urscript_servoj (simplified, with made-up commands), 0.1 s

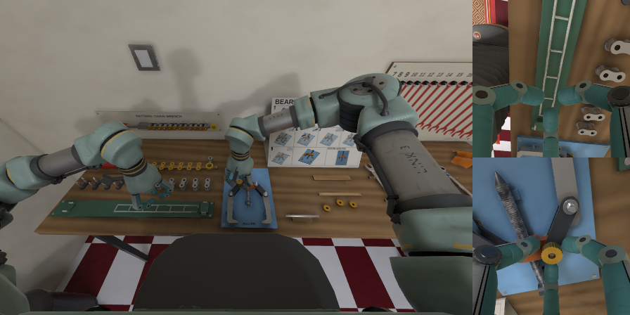R joints 102 11 -118 98 -103 75 -162, 478 -12 52, 0 0 -100, 71 70 0, 31, tips 0 -23 147, 20 12 147, -20 12 146. L joints 70 58 -68 132 -139 126 65, 382 263 100, 0 0 -100, 79 62 0, 18, tips 0 17 133, 15 -9 133, -14 -9 133. Torso joints 330. Base. Head 0 46. Camera 121 2 566, 69 0 -73, 0 -100 0
right: servoj([1.7733, 0.1862, -2.0527, 1.7132, -1.8028, 1.3031, -2.8328])
right: rq_move(200)
right: set_thumb([0.000, -0.023, 0.147])
right: set_index([0.020, 0.012, 0.147])
right: set_middle([-0.020, 0.012, 0.146])
left: servoj([1.2225, 1.0091, -1.1788, 2.3003, -2.4337, 2.1907, 1.1397])
left: rq_move(223)
left: set_thumb([0.000, 0.017, 0.133])
left: set_index([0.015, -0.009, 0.133])
left: set_middle([-0.014, -0.009, 0.133])
set_torso([0.330])
set_base([0.000, 0.000, 0.0000])
set_head([0.0015, 0.7986])

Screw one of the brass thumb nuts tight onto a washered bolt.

right: servoj([1.7722, 0.1869, -2.0503, 1.7123, -1.8034, 1.3071, -2.8004])
right: rq_move(218)
right: set_thumb([0.000, -0.018, 0.147])
right: set_index([0.016, 0.009, 0.147])
right: set_middle([-0.017, 0.010, 0.147])
left: rq_move(224)
left: set_thumb([0.000, 0.018, 0.133])
left: set_index([0.014, -0.009, 0.132])
set_base([0.000, 0.000, 0.0002])
